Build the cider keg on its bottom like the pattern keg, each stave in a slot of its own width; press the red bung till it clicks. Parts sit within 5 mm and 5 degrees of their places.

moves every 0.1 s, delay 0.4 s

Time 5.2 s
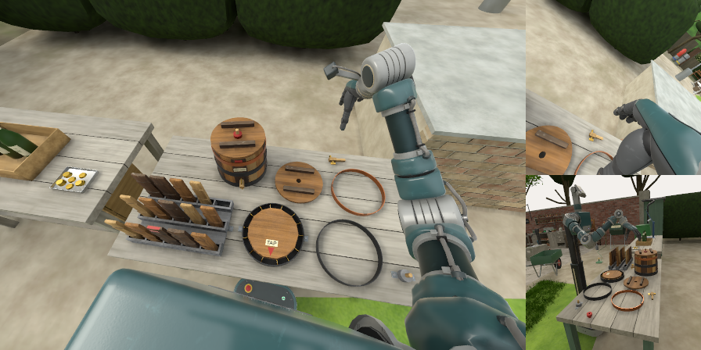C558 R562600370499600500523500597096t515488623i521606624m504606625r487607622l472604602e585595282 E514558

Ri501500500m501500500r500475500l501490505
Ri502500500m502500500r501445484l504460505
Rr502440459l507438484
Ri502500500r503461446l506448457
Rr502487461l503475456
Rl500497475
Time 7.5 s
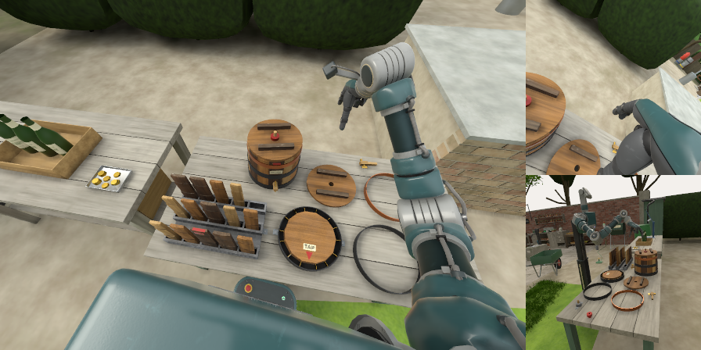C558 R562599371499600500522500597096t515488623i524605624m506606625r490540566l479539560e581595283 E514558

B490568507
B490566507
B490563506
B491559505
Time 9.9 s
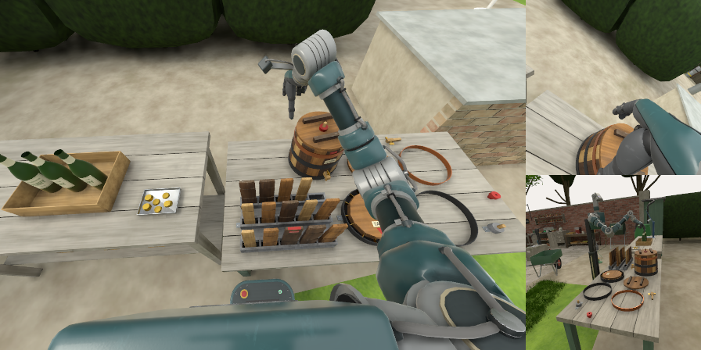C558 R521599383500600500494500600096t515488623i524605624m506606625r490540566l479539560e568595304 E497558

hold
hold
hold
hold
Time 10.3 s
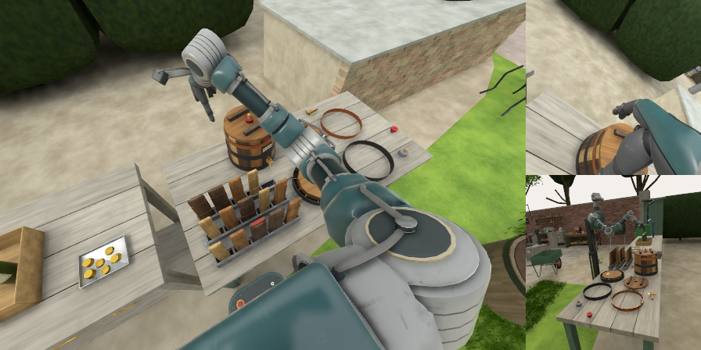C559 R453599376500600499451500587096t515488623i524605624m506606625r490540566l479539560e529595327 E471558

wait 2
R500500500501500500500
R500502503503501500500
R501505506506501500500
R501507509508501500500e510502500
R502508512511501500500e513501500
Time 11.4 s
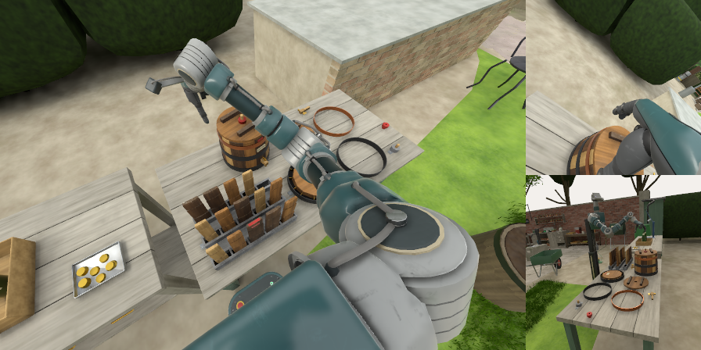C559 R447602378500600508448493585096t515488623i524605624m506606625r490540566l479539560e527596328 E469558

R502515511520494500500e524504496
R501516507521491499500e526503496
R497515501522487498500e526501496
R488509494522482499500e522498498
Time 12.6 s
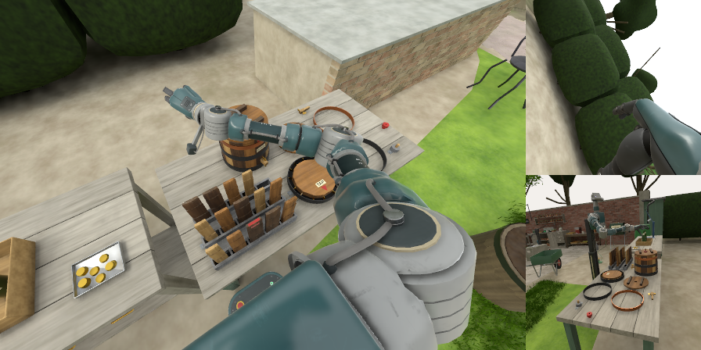C559 R433605384470563572423439521096t515488623i524605624m506606625r490540566l479539560e547594328 E469558

R492516440517462488500
R503525442516463485500e499479508
R514531446515464483500e501482506
R525537452514465481500e500481506
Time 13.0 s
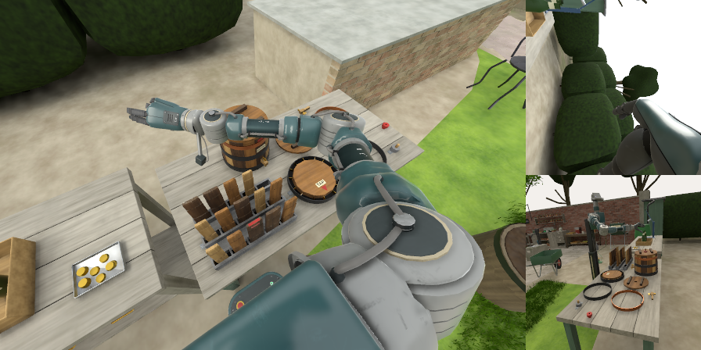C559 R416599360433542562427448456096t515488623i524605624m506606625r490540566l479539560e547586332 E469558

R535538460512466479500e500480506
R542537468511468478500e500481505
R549535476510470477500e500482504
R554531484509473476500e500481504
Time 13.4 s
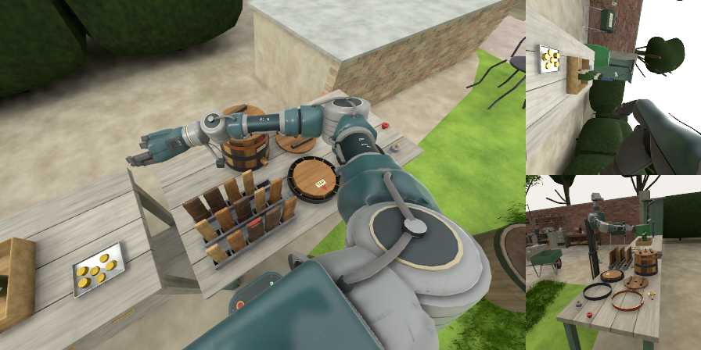C559 R418611336418547532453477415096t515488623i524605624m506606625r490540566l479539560e548578335 E469558

R557527492508476475500
R559523498508478475500
R558518503507480476500
R556512506506482477500
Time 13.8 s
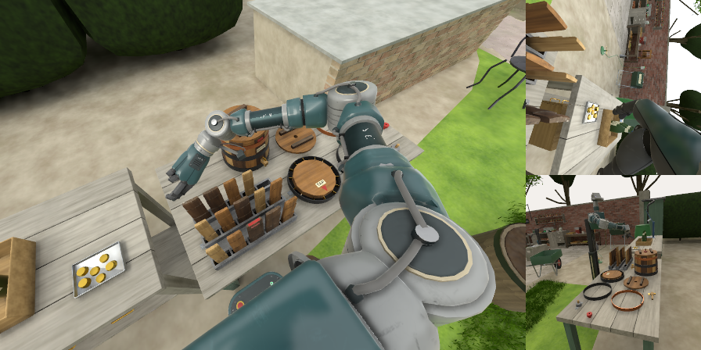C559 R437627323428569506493501400096t515488623i524605624m506606625r490540566l479539560e549570337 E469558

R553507509505485478500
R549503511505487479500
R544500511505489481500
R537497511504491483500
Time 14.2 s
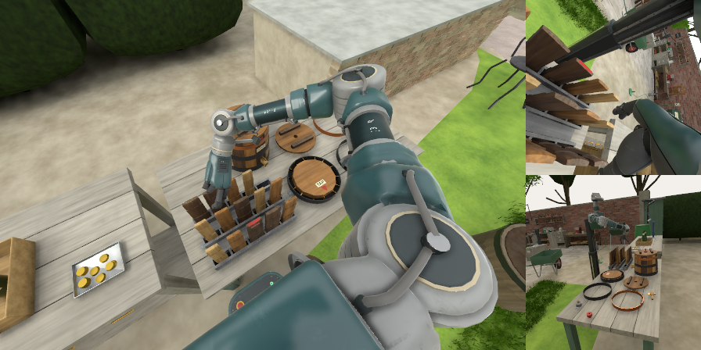C559 R463637323455589496525509404096t515488623i524605624m506606625r490540566l479539560e550562338 E469558

R531495509503493486500
R525495508502494488500
R519496505502495491500
R512497503502497494500
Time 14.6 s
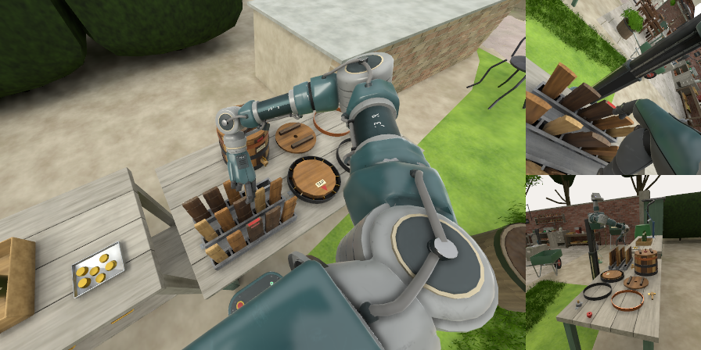C559 R483639327479598497543506410096t515488623i524605624m506606625r490540566l479539560e551557338 E469558

R506497501501499496500
hold
hold
R500500498
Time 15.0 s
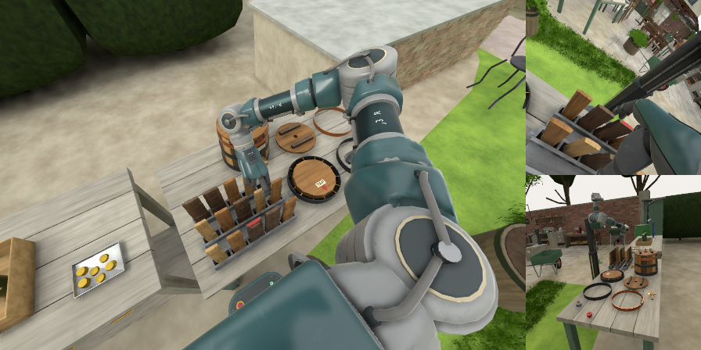C559 R495638331498600499552501415096t515488623i524605624m506606625r490540566l479539560e551555338 E469558

hold
hold
R500499497
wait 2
R499502498i500498501
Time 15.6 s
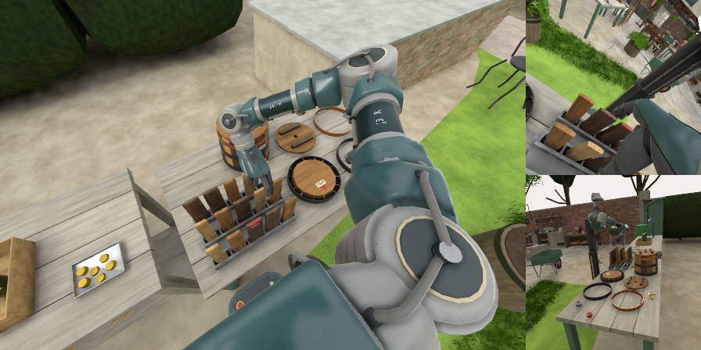C559 R497638332500600500553500415096t515488623i524605624m506606625r490540566l479539560e551554338 E469558

R498514497t500506501i500491501m500494500
R497527497t500511501i500486501m500488500
R497538497500499500500t500511501i500488500m500488500
R497542497t500513500i500490499m500488500
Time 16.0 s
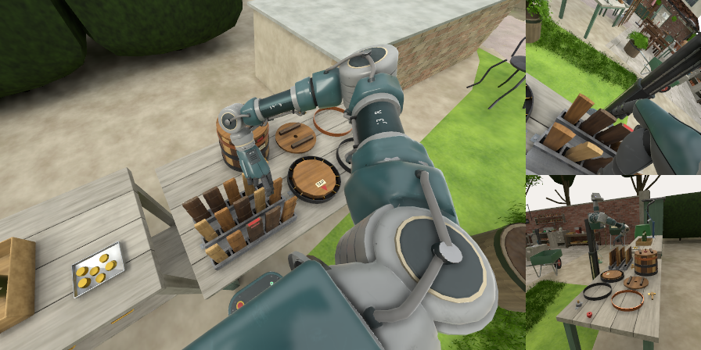C559 R497637331500600500553500415096t515488623i524605624m506606625r490540566l479539560e551554338 E469558

R498539497t500513500i500489500m500488500
R499530497t500513500i500488500m500488500e491514499
R500517498t500513500i500487500m500488500e493505500
Rt500511500i500488500m500488500e498501500
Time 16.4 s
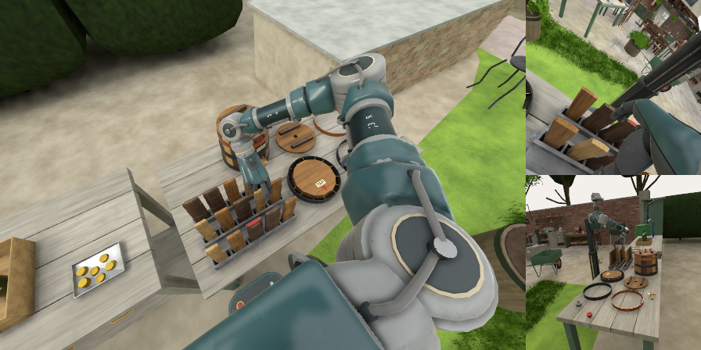C559 R496647331500600500553500415081t515498624i524592626m506596625r490540566l479539560e548559339 E469558

Rt500510500i500495500m500488500
Rt500507500i500496500m500495500
R500499499t500502500m501496500
Rt500499500i500499500m500499500
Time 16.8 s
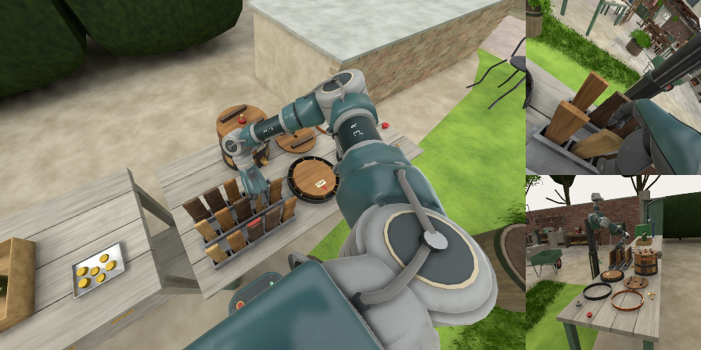C559 R496660330500600500553499415056t515511624i524580625m506583625r490540566l479539560e543566339 E469558

Rt501510498i499494499m500493498r500500499l500501498
R499498500t500502500i500499500m500499500r499500500l500500499
Rt500509498i499496499m500496499r500500499l500500499
R499499499t499497501i500502501m500503501r500500501l500500501
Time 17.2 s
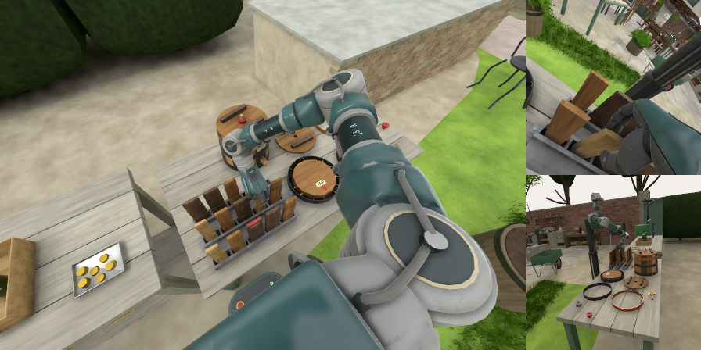C559 R496661330500600500553500415035t515522624i524571625m506572625r490540566l479539560e543566339 E469558

hold
hold
Rt500504500i500495500m500495500
Ri500493500m500495500
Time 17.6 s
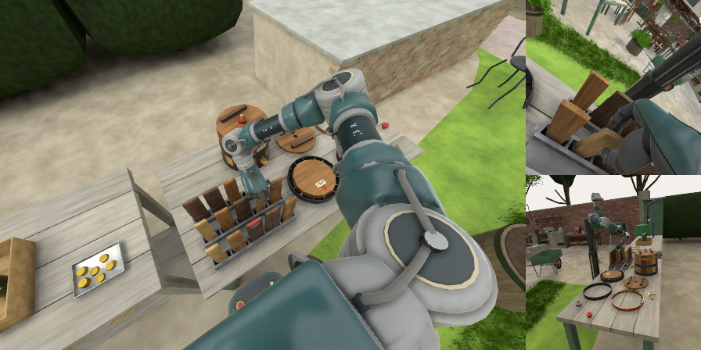C559 R496660331500600500553500415026t516527624i523568625m506568625r490540565l479539559e543565339 E469558

Rt500506500m500495500
Rt500504500i500494500m500495500
Rt500503500i500493499m500495500
Rt500504500i500493500m500495500
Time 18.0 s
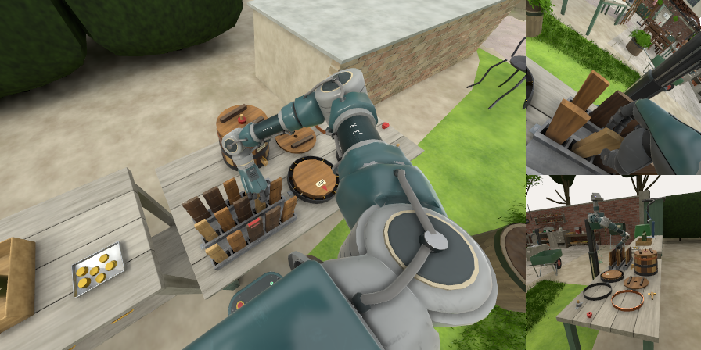C559 R495660331500600500553500415030t515525624i523569626m506570625r490540566l478539560e543565339 E469558

Rt500504500i500494500m500495500
Rt500499500i500500499m500495500
Rt500501500i500499499m500499500
Rt501511497i499494498m500497498r500500499l501500499
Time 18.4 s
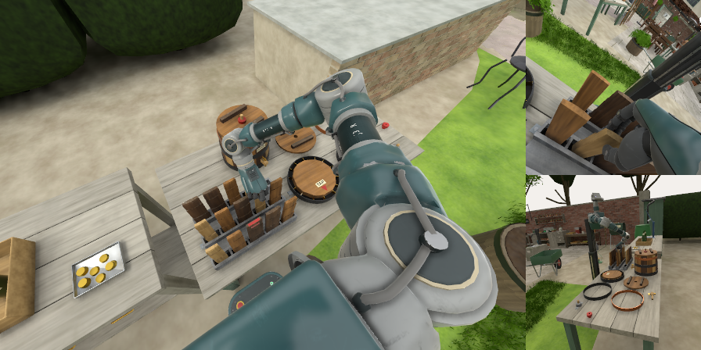C559 R495660331500600500553500415016t515531624i523561626m506563625r490540566l478539560e543565339 E469558

Rt502522493i498489497m500494496r500500497l501500497
Rt503526490i497486495m499489494
R500491498r500500497
R500477498i497486495r500500497l501500498
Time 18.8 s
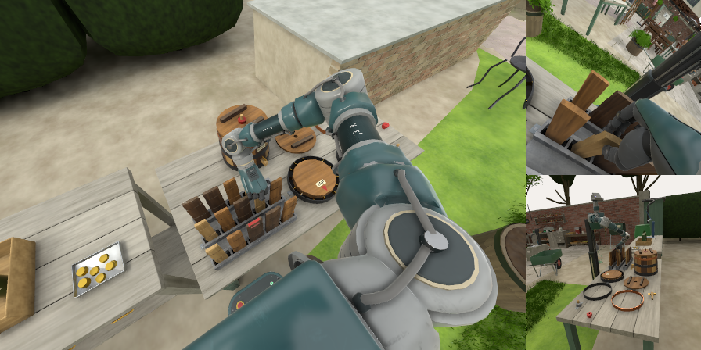C559 R495660331500600500553500415012t514531625i524557625m506558626r490540566l478539560e543565339 E469558

R499465499r500500497l501500498
R500461498i498485494r500500497l500500498
R508467494500501500500r500500497l500500498
R520479486500502500500
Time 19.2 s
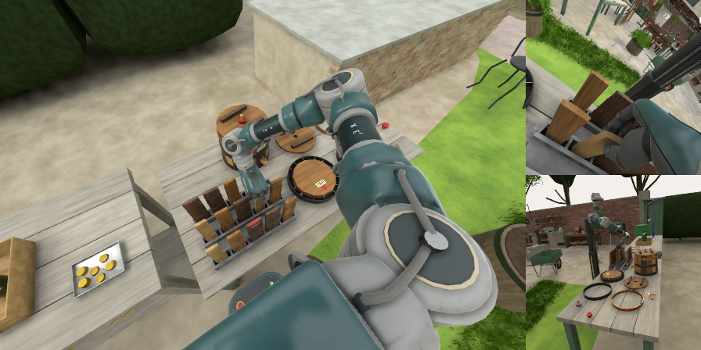C559 R496659331500600500553500415008t514534624i523556626m506558625r490540563l479539557e544565339 E469558

R533490487500499500500r500501497l500501498
R541497495500494500500
R544499506500487499500
R543500516500482499500t505525490r499501499l500501499e522492492
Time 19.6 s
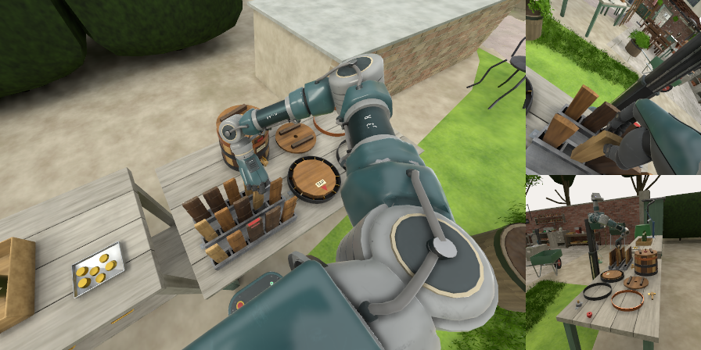C559 R497645330500600500553500415008t514534624i525555626m505558625r490540560l479539554e549558339 E469558

R541499524500478499500
R540499528500476499500
R541499532500473499500i495486494r500502499l500501499
R545499538500470500500
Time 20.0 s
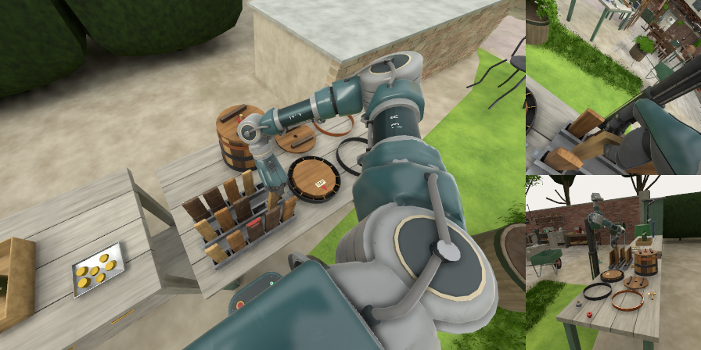C559 R510643328499600500557501418008t514534624i525555626m505558625r490540557l479540553e563555335 E469558

R546499542500467500500
R546499544501465499500
R544499546501463499500
R542498548501462499500
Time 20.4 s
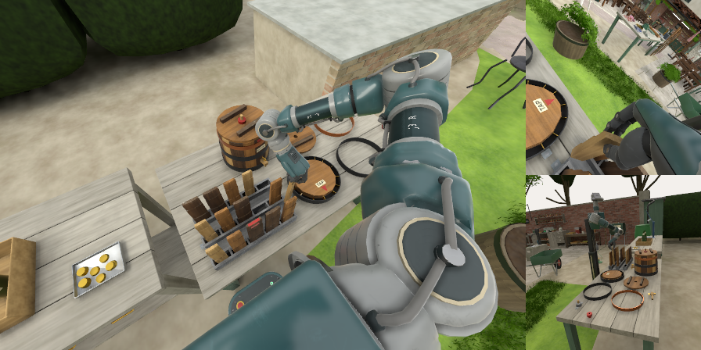C559 R530643340500600500583500444008t514534624i525555626m505558625r490542557l478541552e572553331 E469558

R539498550501461499500
R536499551501459499500
R531500550501458500500
R527500547501459500500
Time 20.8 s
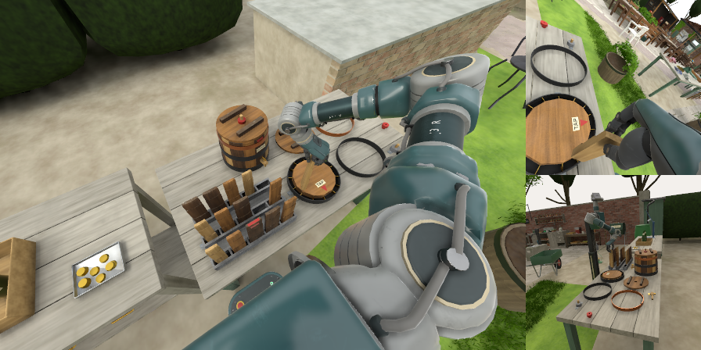C559 R548643359499600499600501490008t514534624i524555626m505558625r490543556l478542551e582552325 E469558

R523502543501462499500
R519506537501465499500t506524490i497485493m500490495
R514507530501470500500
R510506524502475501500e502508496
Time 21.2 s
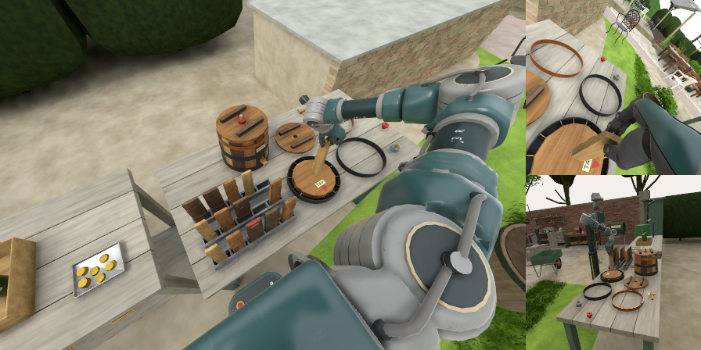C559 R562644377500600499592501539008t514534624i524555626m505558625r490543556l478542551e591552317 E469558

R507504518502480501500e500508499
R505503512501485500500e498505502
R503500507501491500500
R500500502501496500500
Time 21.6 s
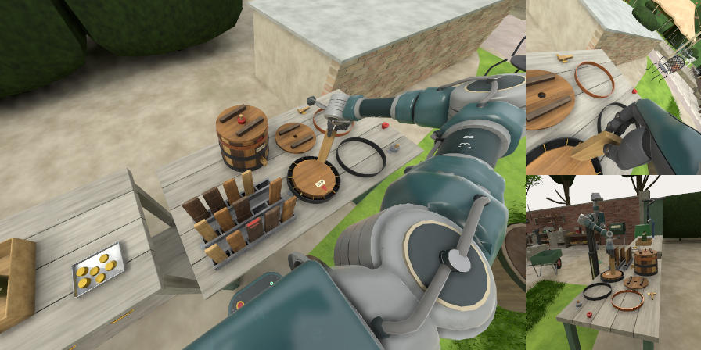C559 R571646394500600498560501580008t514534624i524555626m506558625r490543556l478542551e594553314 E469558

hold
hold
Ri495484493m500491496
hold
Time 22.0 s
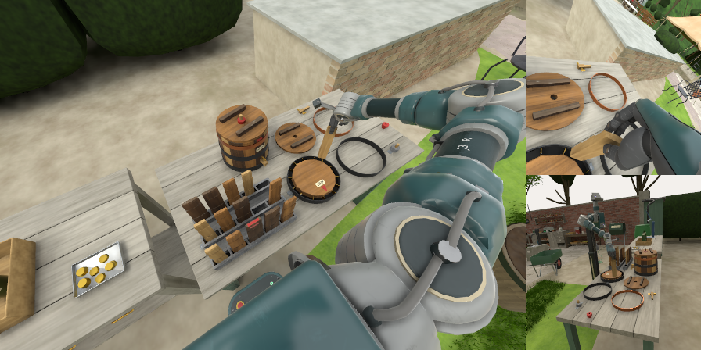C559 R574648402500600499537500593008t514534624i525555625m506558625r490543556l478542551e594555314 E469558

hold
hold
R499498497
hold
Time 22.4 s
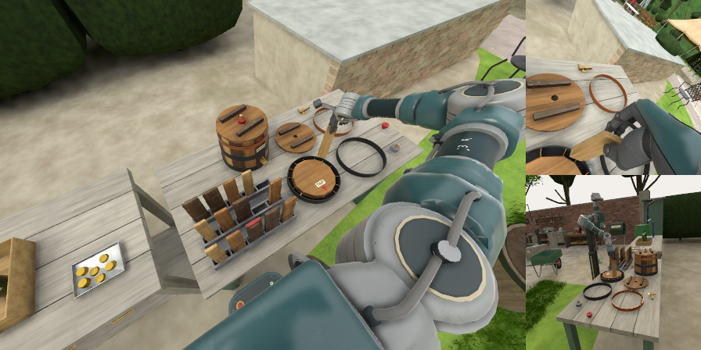C559 R574648402500600500536500593008t514534624i525555626m506558625r490543556l478542551e594555314 E469558

hold
hold
R499504499501502501500
R498508498503505502500
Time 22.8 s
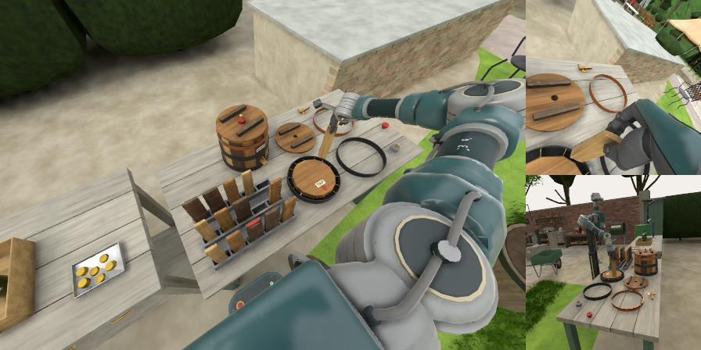C559 R574648402500600500536500593008t514534624i523556626m507557625r490543556l478542551e594555314 E469558

R498509498504506502500
R499507497503505501500
R497507494
R495509491
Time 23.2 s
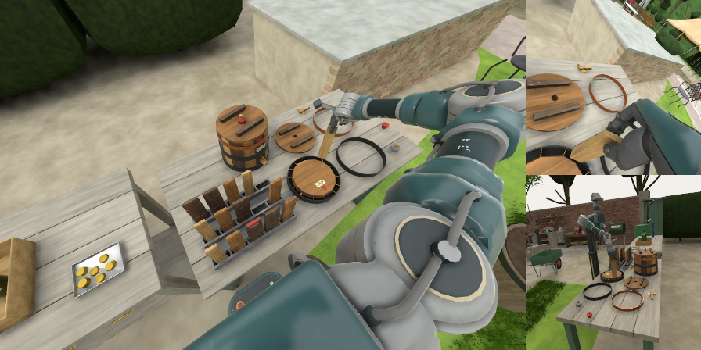C559 R574649402500600501537500593008t514534624i523556626m507557625r490543556l478542551e594555314 E469558

R496512494
R499514499
R500514501
R500513500
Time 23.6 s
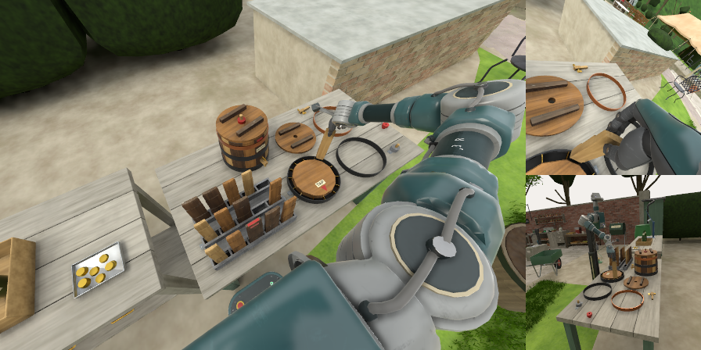C559 R573653402498600504543497590008t514534624i523556626m507557625r490543556l478542551e593556315 E469558

hold
R500501498
hold
hold
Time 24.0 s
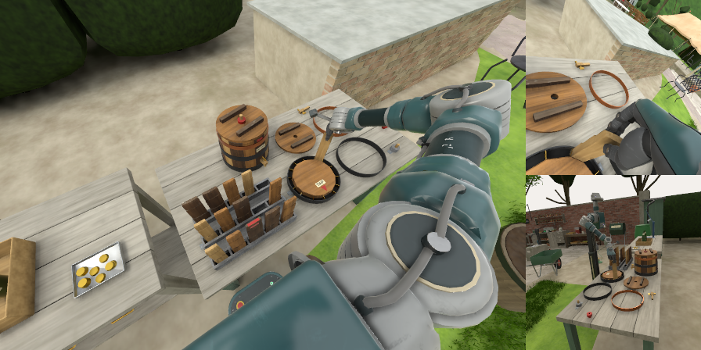C559 R572659401498600504543497590008t514534624i523556626m507557625r490543556l478542551e590558317 E469558

Rt505518494i498487495m499494498
R499500498t502506498i499495498m500498499
R499499498t500499500i500501500m500501500
R500498498t500499500m500501500e502502497
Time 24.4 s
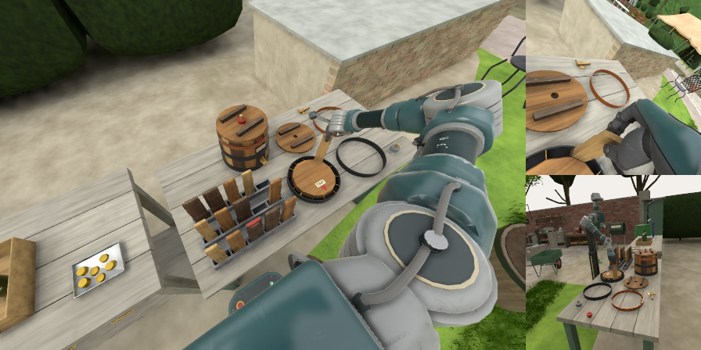C558 R572660401498600505543497590008t514534624i523556626m507557625r490543556l478542551e590559318 E469558

R500497498t500499500i500502500m500502500
R500494497t500498500i499502500m500502500
R499479497501501500500t500495500i500507500m500505500r500499501l500499501
R497466495501506500500t501491500i500512500m500510500r500497503l500500503
R492470485500521500500t501494500r500498506l500499504
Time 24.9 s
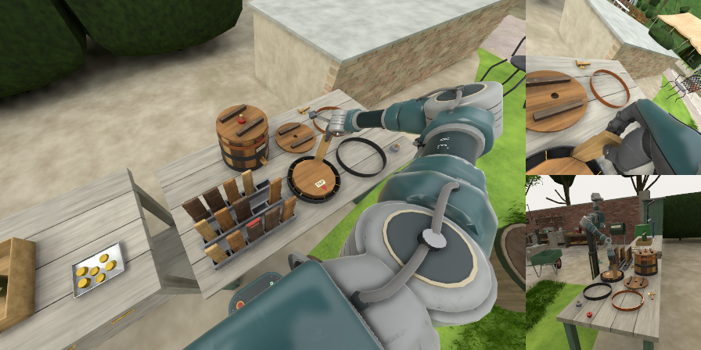C559 R572660401498600504543497590012t514531624i523557626m507559625r490543556l478542551e590559318 E469558

R486483474499536500500l501498506
R479493465499544500500r500500503
R474498459499546500500r500500502l500500502
R469501454499547500500i501500499r500500502l500500502
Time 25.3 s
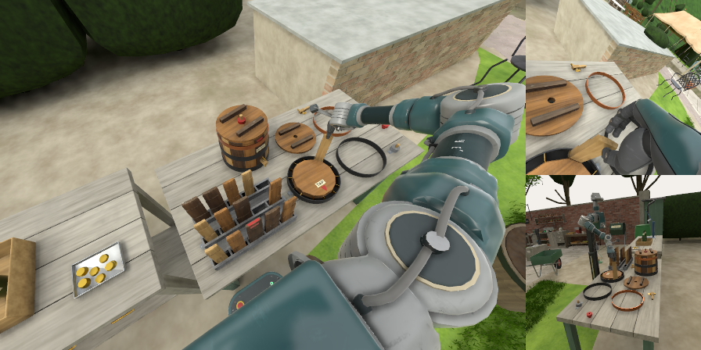C559 R572653401498600505546496589022t514527624i523564626m507564625r490541557l478541552e593557314 E469558

R464501450499547500500r500500502e473503522
R458501448498547500500r500500502e469503523
R453500448498546501500r500500502e469505521
R448501449499544501500l501499501
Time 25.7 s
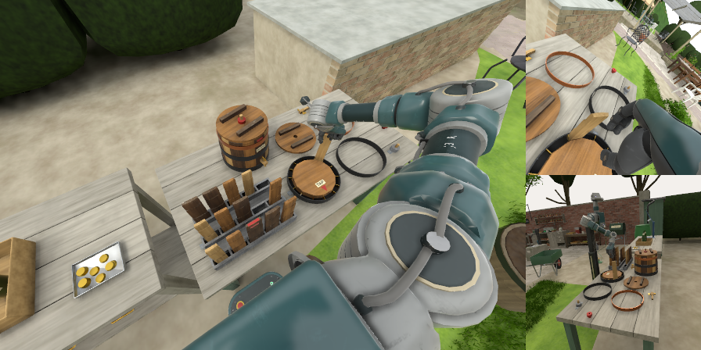C559 R564648386500600504590498543032t515524624i523570626m507570625r490540563l478540558e590557318 E469558

R446501452499542501500
R443501455499540501500
R441502459499538501500
R442507463499535502500e473513510
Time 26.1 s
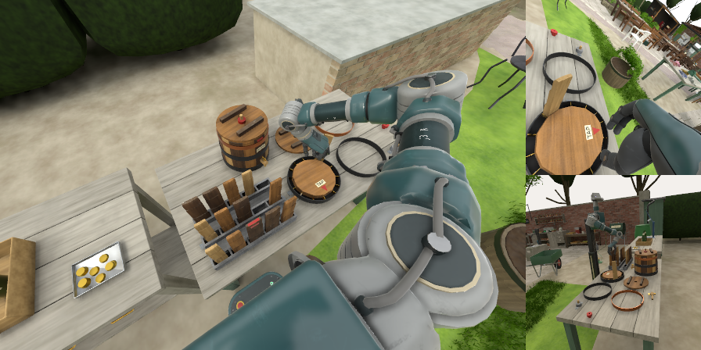C559 R546648365501600502598499478032t515524624i524570625m507570625r490540565l478540559e579559327 E469558

R447514469499531502500e475512508
R466525481499520501500e478517505
R486532491500509501500e485517502
R497524497e492513500
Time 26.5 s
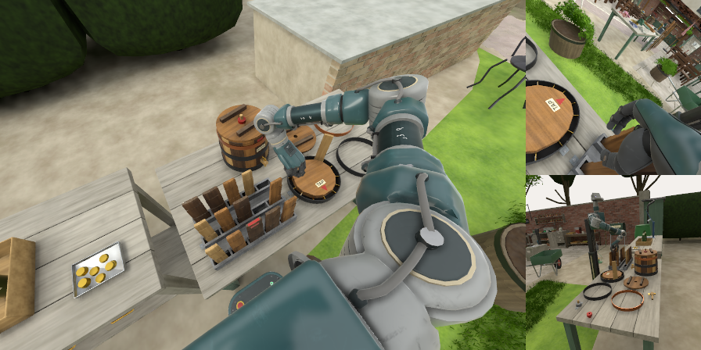C559 R523649348502600501572500430032t515524624i524570625m507570625r490540566l479539560e568564332 E469558

hold
hold
hold
Rt500502500i500499500m500497500
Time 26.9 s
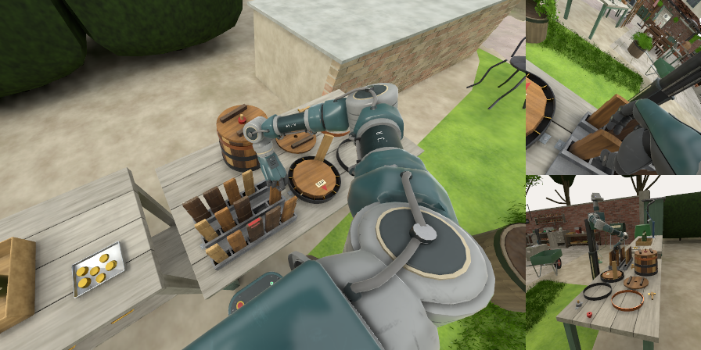C559 R512659341501600500553500415032t515524624i524570625m507570625r490540566l479539560e560570334 E469558

Rt500505500i500496500m500495500
hold
Rt500504500i500496500m500495500
Rt500504500i500496500m500495500
Rt500504500m500495500
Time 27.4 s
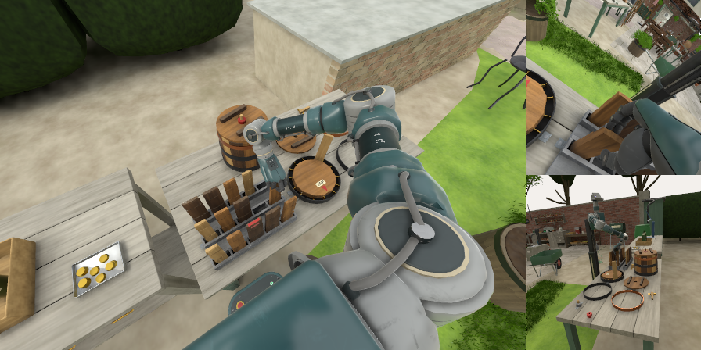C559 R512660341500600500553500415031t515524624i524570625m507569625r490540566l479539560e559571334 E469558

Ri500496500m500495500
Rt500504500i500496500m500495500
Rt500504500i500496500m500495500
Rt500499500i500496500m499500500
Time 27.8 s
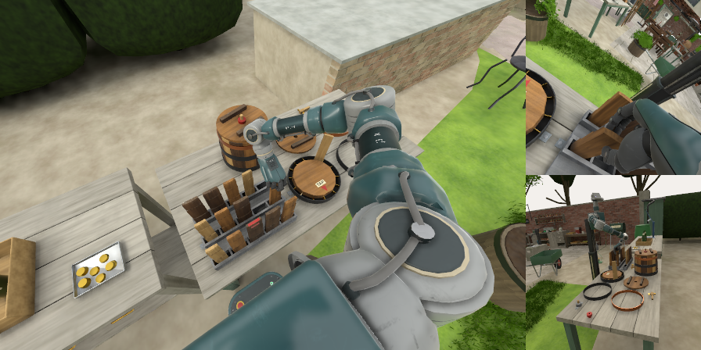C559 R512660341500600500553500415020t515529624i524565625m507563625r490540566l479539560e559571334 E469558

Ri500496501
Rt500502499i499500500m500498499
Rt501513497i499498499m500493498r500500499l500500499
Rt502522493i498494497m500489496r500500497l500500497
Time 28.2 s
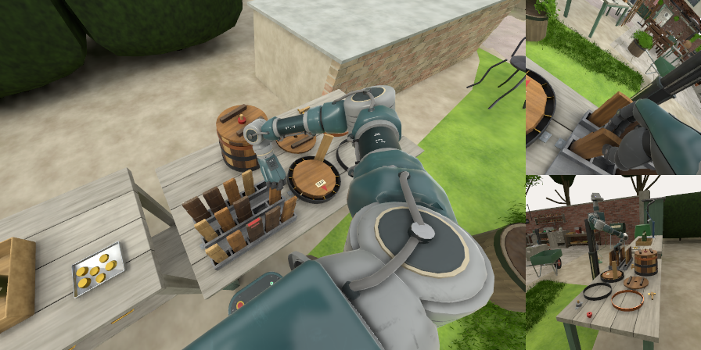C559 R512660341500600500553500415013t515532624i524561625m507559626r490540566l479539560e559571334 E469558

R500497498t502526490i498490495m499488494l501500497
R500484498t502524491i498489496m499487494r500500497
R500470499500500500500m498487493r500500497l501501497
R502459500500499500500t501523491
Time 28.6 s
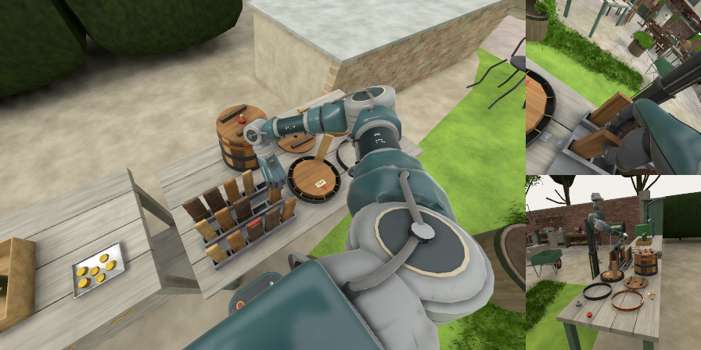C559 R512660341500600500553500415012t515531624i524559626m506558625r490540566l479539560e559571334 E469558

R508458502500496500500r500500497
R527471510500487499500i499488496m500487494r500500497l500500498
R547488519500479499500
R558498524499474498500r500501498l500500498
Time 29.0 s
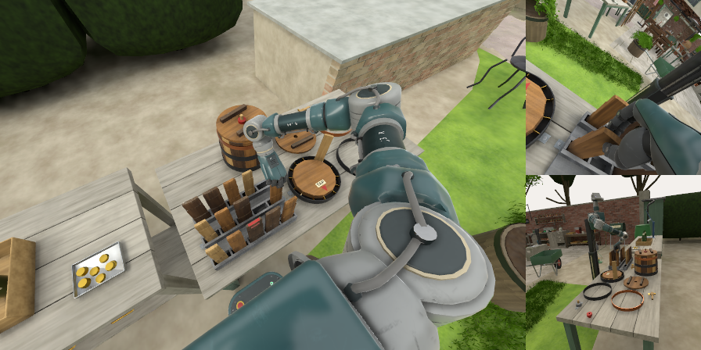C559 R512654341500600500553500415009t516535624i523559625m507557626r490540562l479539556e561568334 E469558

R558499526500473498500
R556499527500472499500e526489486
R556499527500472499500i497490496r499501499l500501499
R555499529501471498500
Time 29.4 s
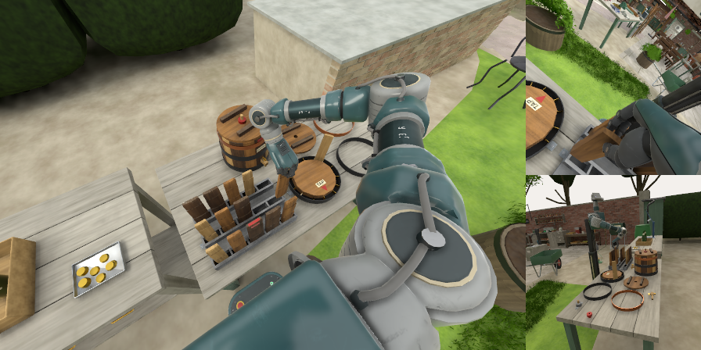C559 R520642344500600500563500423009t516534624i524559625m505557625r490540559l479540554e570562332 E469558

R555499530501470498500
R554499532501469499500r500501499l500501499
R553499534501468499500
R550501536501466499500
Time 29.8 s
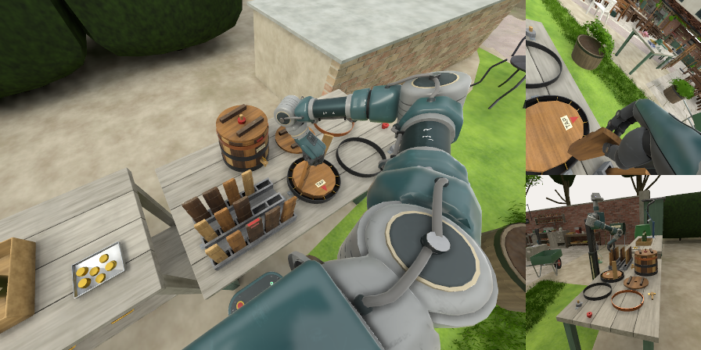C559 R546643357501600500590499457009t516534624i524558625m506557626r490541557l479540552e581558325 E469558

R546504537502465499500
R535509535502466499500
R523513532502468499500
R512513527501473499500
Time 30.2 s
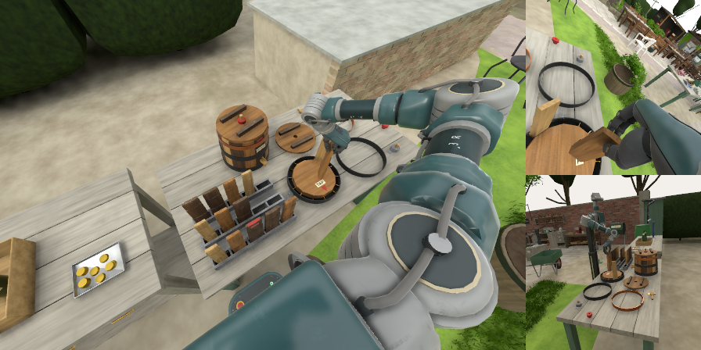C559 R568643371501600501600499499009t516534624i523559625m506557626r490542556l478541551e591556317 E469558

R505511521501478500500
R501508515501483500500
R499505510501488500500
R499501505501494500500
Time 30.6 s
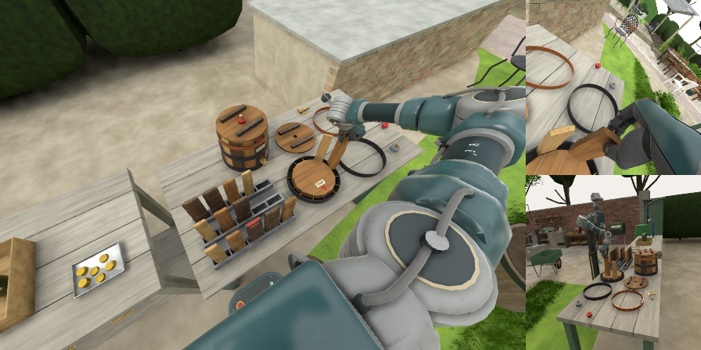C558 R582646385501600502592498540009t516534624i523559625m506557626r490542556l478542551e596556311 E469558

R499500501t500523491r500501499
R499499499
hold
hold
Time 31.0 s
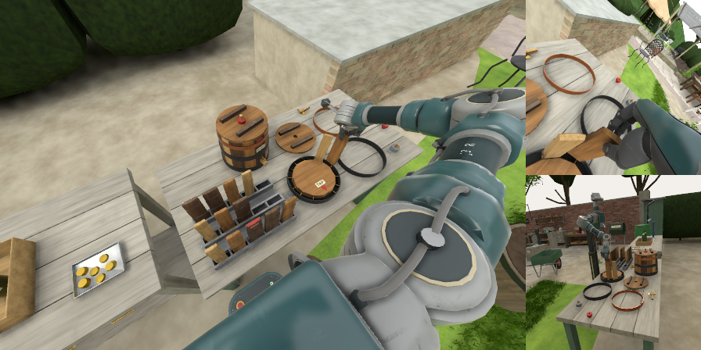C559 R585651394501600503575497566009t516534624i523559625m506557626r490542556l478542551e596557311 E469558

hold
R495499501499492500500
R490500502498486500500
R489504499499489500500
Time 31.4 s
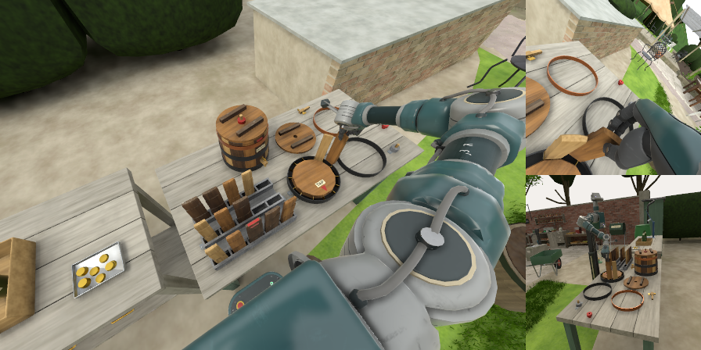C559 R585651395501600504574497567009t515534624i523559625m506557626r490543556l478542551e596557312 E469558

R490508495
R495512495500499500500
R500513498e492502509
R503514499
